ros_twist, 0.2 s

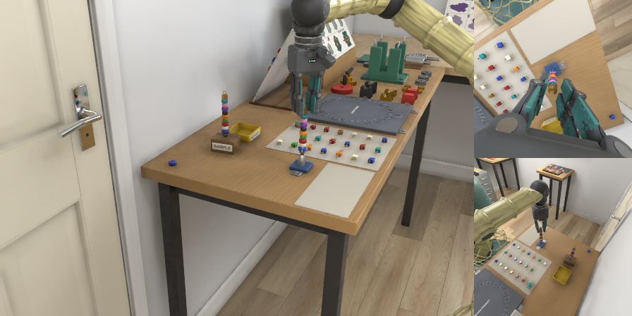R 649 -186 174, 0 0 -100, 93 36 0, 25. Base. Camera 740 942 569, 6 -90 -43, -100 -6 -1

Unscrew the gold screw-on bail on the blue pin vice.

twist: {linear: {x: -0.004, y: 0.001, z: 0.001}, angular: {x: 0.00, y: 0.00, z: -1.96}}
gripper: {position: 0.025}
cmd_vel: {linear: {x: 0.000, y: 0.000}, angular: {z: 0.00}}
